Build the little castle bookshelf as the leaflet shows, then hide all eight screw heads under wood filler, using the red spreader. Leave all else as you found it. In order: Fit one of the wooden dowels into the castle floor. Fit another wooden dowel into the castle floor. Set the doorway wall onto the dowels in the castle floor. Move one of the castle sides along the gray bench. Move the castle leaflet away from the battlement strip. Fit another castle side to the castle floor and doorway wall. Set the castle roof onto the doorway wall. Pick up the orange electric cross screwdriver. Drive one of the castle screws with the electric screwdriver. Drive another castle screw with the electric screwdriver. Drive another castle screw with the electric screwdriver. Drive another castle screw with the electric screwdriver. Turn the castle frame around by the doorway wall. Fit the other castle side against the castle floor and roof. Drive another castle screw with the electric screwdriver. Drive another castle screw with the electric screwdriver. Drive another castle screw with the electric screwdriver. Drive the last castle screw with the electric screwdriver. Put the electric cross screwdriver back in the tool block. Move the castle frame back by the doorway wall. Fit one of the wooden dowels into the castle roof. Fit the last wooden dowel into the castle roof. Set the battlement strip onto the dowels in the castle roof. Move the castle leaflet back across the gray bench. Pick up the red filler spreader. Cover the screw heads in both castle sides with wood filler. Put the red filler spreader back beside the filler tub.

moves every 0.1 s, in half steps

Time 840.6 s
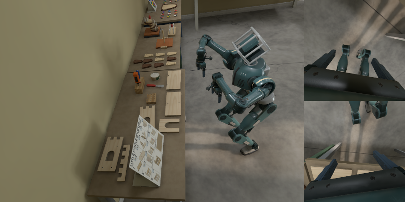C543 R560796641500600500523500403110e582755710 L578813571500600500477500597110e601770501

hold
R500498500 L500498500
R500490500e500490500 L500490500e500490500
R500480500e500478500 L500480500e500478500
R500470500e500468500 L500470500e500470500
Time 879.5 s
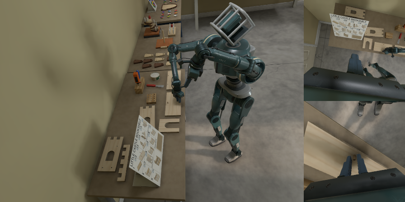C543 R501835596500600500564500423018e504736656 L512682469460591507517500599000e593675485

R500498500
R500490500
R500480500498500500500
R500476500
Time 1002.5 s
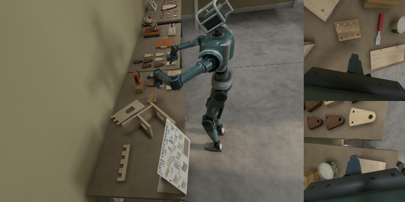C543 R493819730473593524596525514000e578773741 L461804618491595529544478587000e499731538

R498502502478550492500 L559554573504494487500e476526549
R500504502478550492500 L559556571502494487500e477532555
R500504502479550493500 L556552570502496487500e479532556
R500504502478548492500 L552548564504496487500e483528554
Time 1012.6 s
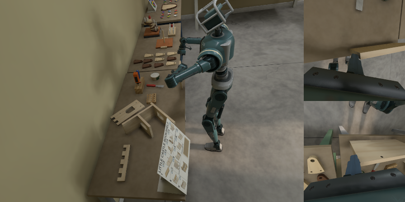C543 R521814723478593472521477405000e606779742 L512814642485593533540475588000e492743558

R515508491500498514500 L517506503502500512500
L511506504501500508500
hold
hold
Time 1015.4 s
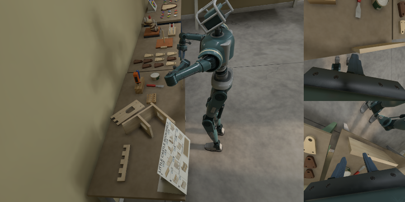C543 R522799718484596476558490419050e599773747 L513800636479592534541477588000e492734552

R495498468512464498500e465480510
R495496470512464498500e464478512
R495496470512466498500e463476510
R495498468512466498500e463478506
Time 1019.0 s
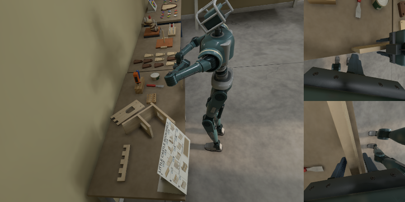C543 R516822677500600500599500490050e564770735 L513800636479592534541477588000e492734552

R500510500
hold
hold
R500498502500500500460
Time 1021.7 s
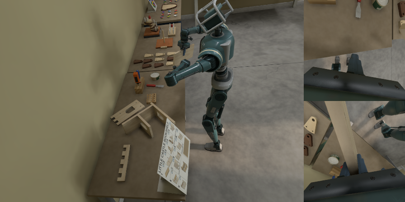C543 R525774696480598492571509430018e578748755 L513800636480592534541477588000e492734552

R510450523497522505500
R506468513499514504500 L498498498
R503486506 L489494494
R500494502500502500500 L476486490
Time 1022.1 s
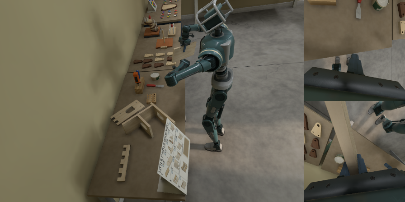C543 R526769699477597493564509424018e581744757 L512799636480592534541477588000e492734551

L454476481
L437468474
L430464469
L432464471
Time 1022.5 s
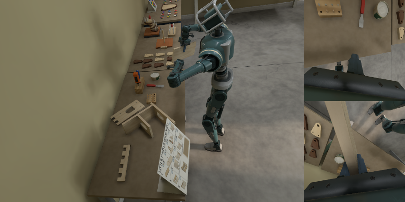C543 R526769699477597492564509423018e581744757 L499792630479592534541477588000e497728540

L448472478
L465482484
L482492491
hold
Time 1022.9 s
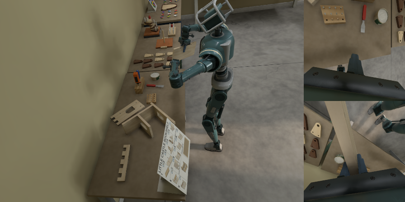C543 R526769699477597492564509423018e581744757 L492789627479592534541477588000e500725535

hold
hold
B500501502
B501504506
B502507513
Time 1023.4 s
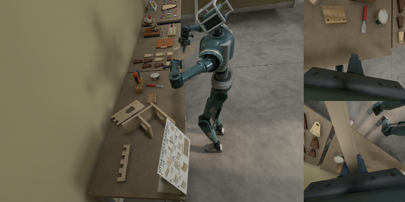C543 R525769697477597492565509424018e580744757 L492789625479592533540477589000e501725534

B503512521
B504516528
B506519535
B506522541
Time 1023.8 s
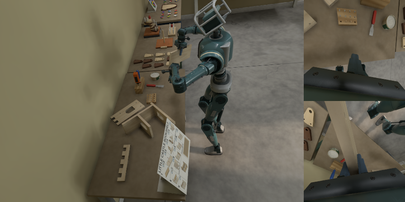C543 R515769684478597490571509430018e566744750 L488789610476592532532477592000e505725521

L500500500 B507526546
B507529551
B508532556
B508534561
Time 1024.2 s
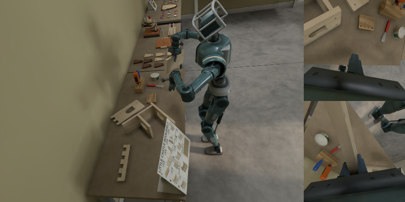C543 R500769659480597487581509442018e541744733 L485789582471592527517477596000e515725498

B509535564
B509537567
B509539570
B509540571
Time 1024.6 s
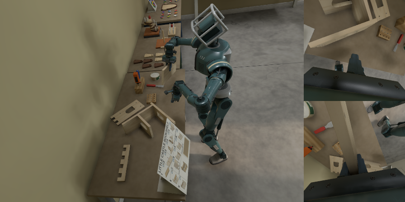C543 R486769625483597483591509460018e512744706 L488789546466592521497477597000e534725470

B509539570
B509540571
B509539570
B509538569
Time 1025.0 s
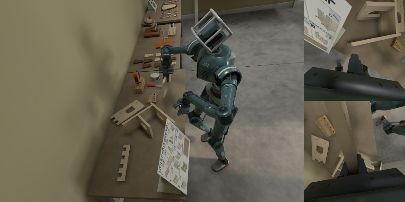C543 R480769587487597480598509480018e489744672 L498789510463592514477477595000e559725446

B509537566
B509535563
B508533559
B507530555
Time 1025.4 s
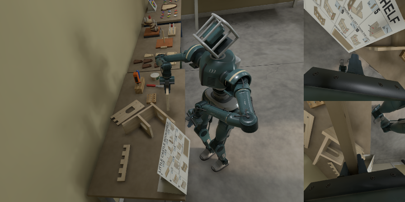C543 R482769553491597478600509499018e474744637 L514789481461592506460477589000e586725429

B507528551
B507525545
B506522538
B505518532
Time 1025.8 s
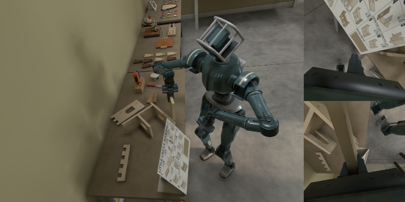C543 R486769530494597477599509511018e468744611 L527789462460592501449477583000e607725420

B504514526
B503510519
B502507512
hold
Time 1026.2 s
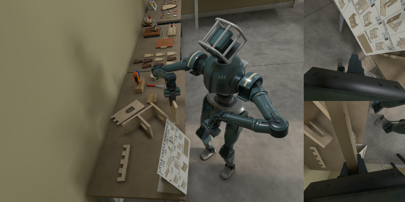C543 R489769521495597477598509516018e466744599 L534789456460592499445477580000e617725417

hold
hold
hold
hold
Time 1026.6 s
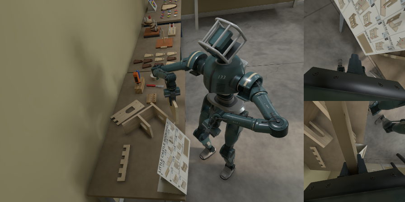C543 R489769522495597477598509516018e466744599 L533789456460592499445477580000e617725417

hold
hold
R500484500502508498500
R500468498503516495500e490476490
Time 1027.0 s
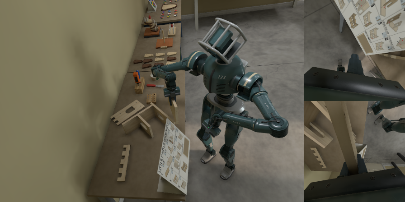C543 R489767521496597478599507512018e466744598 L533789456460592499445477580000e617725416

R493450493503524493500e487452484
R484440487505532493500e485436482
R463438476505536493500e488434476
R445442463505536493500e491432471
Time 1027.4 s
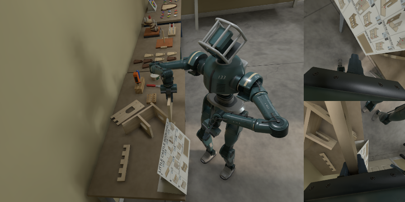C543 R483755518496598482599502489018e463732593 L533789456460592499445477580000e617725416

R427456452505532493500e494448466 Le500500502
R416466445503530493500e497464458
R409480442503528495500e498472454
R405490441504526497500e501468445
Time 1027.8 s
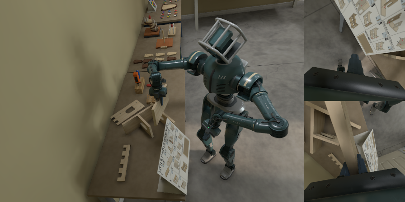C543 R465749506498599486594497467018e462723585 L533789456460592499445477580000e617726416

R405500443504524497500e502480441
R405510445504524497500e504492439
R408526447504524497500e507500432
R412540450506524497500e512508429
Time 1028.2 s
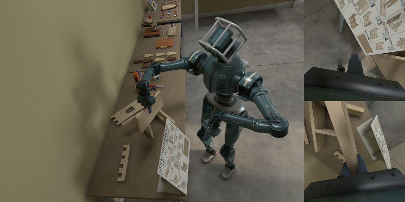C543 R445753494498599489587496450018e463720571 L533789456460592499445477580000e617725416

R420558459506526497500e513512431
R431574467506526499500
R448590482506526499500
R467602496506524499500
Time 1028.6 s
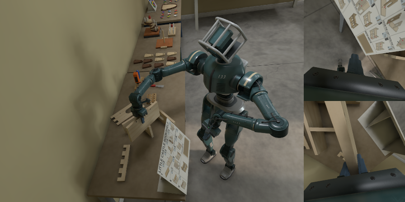C543 R431769488498600494575497434018e466724558 L533789456460592499445477580000e617725416

R483608507506524499500
R498612514506520497500
R510610521506516497500
R517606526504514499500
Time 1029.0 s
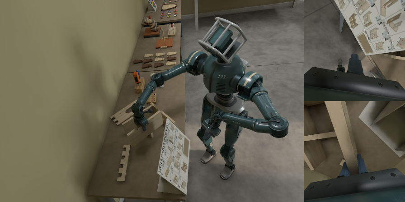C543 R431794491499600497565499424018e467736558 L533789456460592499445477580000e617725416

R521600529502510500500
R521590529502508498500
R518568521
R512542512502502500500
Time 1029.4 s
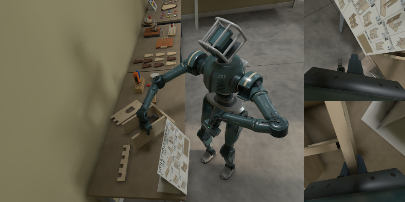C543 R434812497499600498561499420018e467746564 L533789456460592499445477580000e617725416

R507516505502502500500
R503502504
hold
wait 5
R493510509
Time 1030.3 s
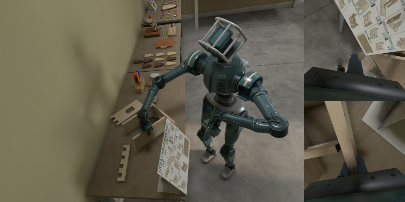C543 R435813497499600499560500420018e468747564 L533789456460592499445477580000e617725416

R485526517502502498500
R481538521
R486536515
R493526509
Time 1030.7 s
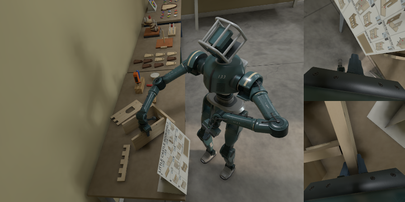C543 R431821501500600500559500419018e469750564 L533789456460592499445477580000e617725416

R498514502500502500522
hold
R500502502500500500500
hold
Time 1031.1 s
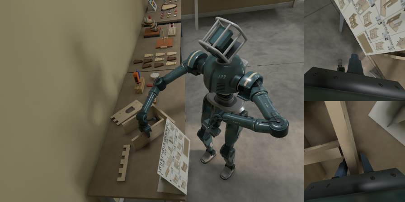C543 R431822501500600499559500419040e469751564 L533789456460592499445477580000e617725416

hold
hold
R502488500e493490505
R500472500e489482508
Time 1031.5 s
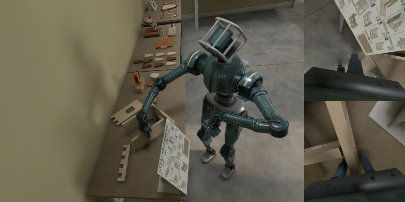C543 R431822501500600499559500419040e468750564 L533789456460592499445477580000e617725416

R500448500
R500428500500500500530
R500414500
R500410500
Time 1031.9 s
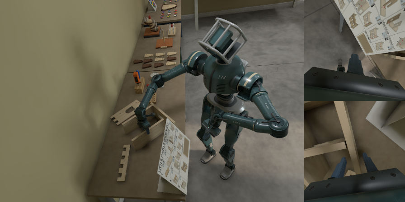C543 R431807501500600499559500419054e466744568 L533789456460592499445477580000e617726416

R500418500
R500434500
R500464500
hold
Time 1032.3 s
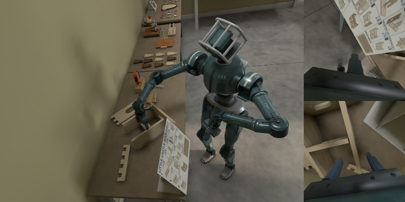C543 R431794501500600499559499419070e464739569 L533789456460592499445477580000e617726416

R500500500
hold
B500499499
B499496493
B497491481
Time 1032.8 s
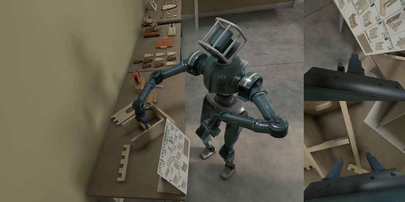C543 R431793503500600499558500419070e464739570 L533789457460592500445477580000e616726417

B494485467
B491478455
B489473445
B487469436
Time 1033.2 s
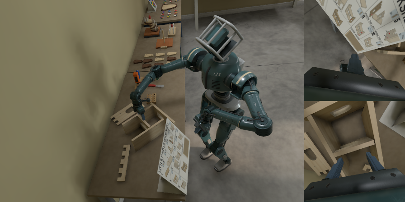C543 R424794531500600499548500412070e466739594 L519789473461592505456477587000e597726423

B486467431
B486466430
B486467430
B487468433
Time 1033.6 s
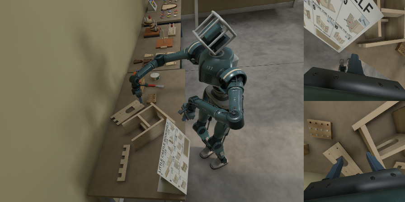C543 R420794580500600499528499404070e474739633 L502789504462592513475477594000e567726438

B488471439
B490475448
B492481459
B495487472
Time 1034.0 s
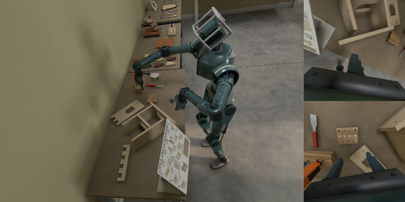C543 R425794618499600499513499401070e486739661 L493789529465592518490477597000e547726454

B497493485
hold
hold
hold
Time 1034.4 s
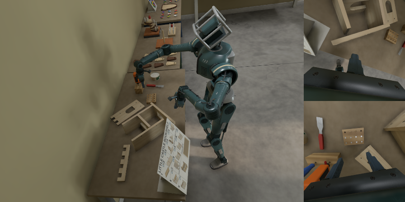C543 R426794623499600499510499401070e489739665 L492789533465592519493477597000e544726457

hold
hold
R497492509500502502500
R491484520499502506500
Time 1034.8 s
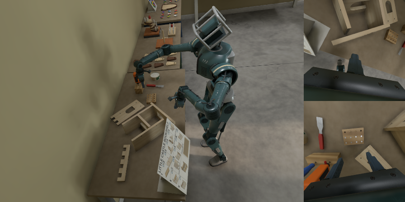C543 R426793624499600499510500400070e489739666 L492789533465592519493477597000e544726457

R485470541500504512500
R479460558499506518500
R474454571500508522500
R471458578500510524500
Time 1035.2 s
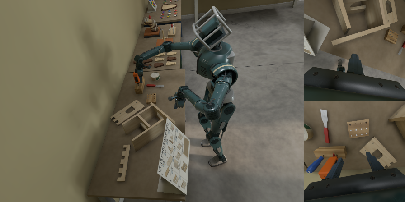C543 R422785635487599499506500400070e493736675 L492789533465592519493477597000e544726457

R468468585500510526500
R468482587499510529500
R468496589499510529500e537500552
R469506582500510526500e534502543
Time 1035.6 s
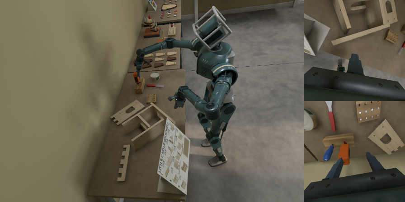C543 R415781654467594501498500400070e500735687 L492789533465592519493477597000e544726457

R476508563501508520500e525502530
R485506541500504512500
R491502520499502506500
R497502507
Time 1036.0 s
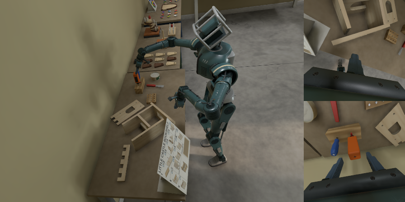C543 R411782664457590502494500400070e504735691 L492789533465592519493477597000e544726457

hold
hold
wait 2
R500500498
R499502496
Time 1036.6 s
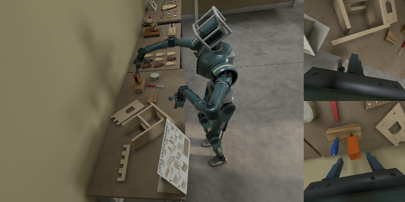C543 R411782664457590502494500400070e504736691 L492789533465592519493477597000e544726457

hold
hold
hold
R496520501
R490542502500502502500
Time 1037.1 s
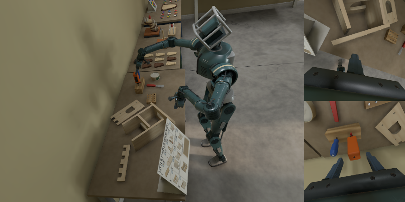C543 R411784664457590502494500400070e504736691 L492789533465592519493477597000e544726457

R484560503
R480568501500504500500
R480562501500502500500
R484548501
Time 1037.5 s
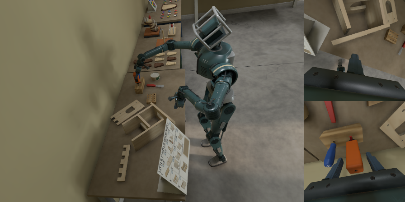C543 R407797664457590503492500400070e501742686 L492789533465592519493477597000e544726457

R488530502
R492518501
hold
R500504500
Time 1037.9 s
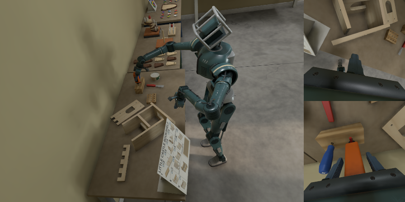C543 R405802664457590503492500400070e500744684 L492789533465592519493477597000e544726457

R500500500500500500460
R500500500500500500460
R500498500500500500460
R500500500500500500460
